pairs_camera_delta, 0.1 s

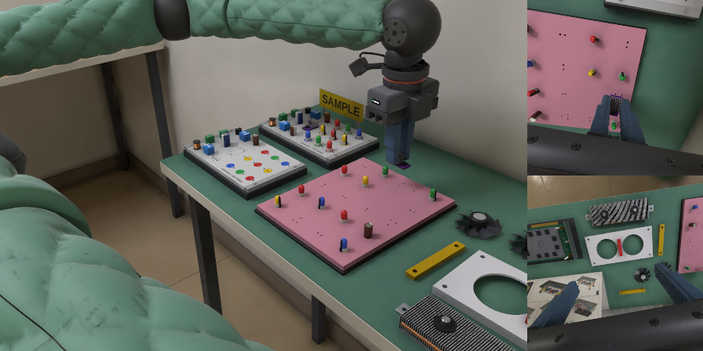R 321 -41 461, 5 86 50, -68 -34 65, 110. L 222 -36 836, 5 86 50, 85 -31 43, 15. Base. Camera 459, -5 -86 -50

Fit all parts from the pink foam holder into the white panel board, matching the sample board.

R: position x=+0 y=+0 z=+0 | L: position x=-37 y=-14 z=+15 rotation rx=+0.6 ry=+9.9 rz=+5.8 grip=-15 | base forward=+0 left=+0 turn_left=+0.0
